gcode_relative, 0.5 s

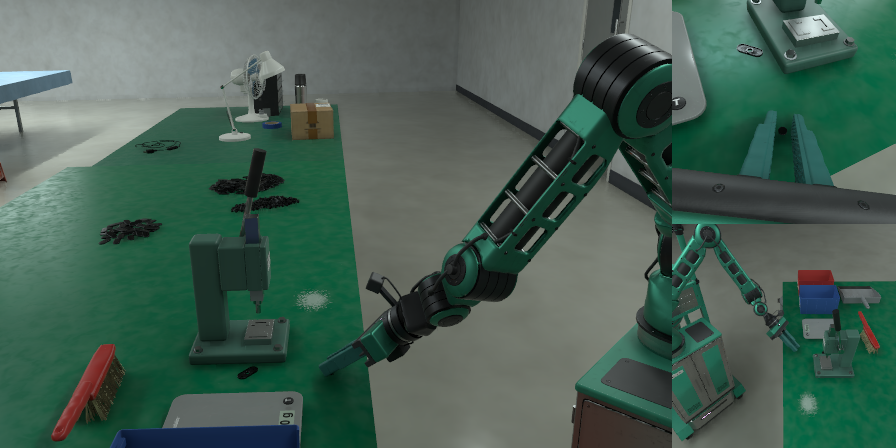R 712 417 23, 74 20 -64, 26 -96 0, 19. Camera 23 1094 629, 66 -67 -33, -72 -70 -2

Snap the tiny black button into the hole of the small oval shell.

G91 G1 X-0.3 Y0.3 Z-3.3 A0.0 B0.0 C0.0 S14.0
